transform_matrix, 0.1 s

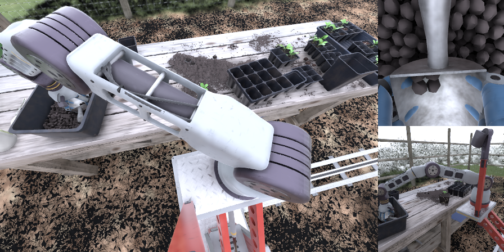R 680 615 937, 3 1 -100, -24 97 0, 8, tips 19 -16 144, 18 8 141, -18 11 141, -18 -10 140. Base. Camera 207 176 1470, 42 -10 -90, -22 -97 0
matrix: -0.971 -0.239 0.027 0.680 -0.239 0.971 0.009 0.615 -0.028 0.003 -1.000 0.937; gripper: 0.008; thumb: 0.019 -0.016 0.144; index: 0.018 0.008 0.141; middle: -0.018 0.011 0.141; ring: -0.018 -0.010 0.140
base: 0.000 0.000 0.000

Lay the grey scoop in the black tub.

matrix: -0.971 -0.239 0.027 0.680 -0.239 0.971 0.010 0.615 -0.029 0.003 -1.000 0.937; gripper: 0.000; thumb: 0.019 0.000 0.138; index: 0.018 -0.012 0.132; middle: -0.018 -0.011 0.132; ring: -0.018 0.009 0.133
